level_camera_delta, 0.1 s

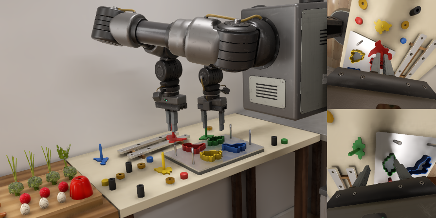R 169 430 1375, 0 100 0, 78 0 -63, 67. L 3 370 1201, -1 100 0, -71 0 70, 9. Base. Camera 1347, -2 24 97, 100 8 0

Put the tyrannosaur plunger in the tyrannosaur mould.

R488485542500495500500 L540507544500472500498 B500500500
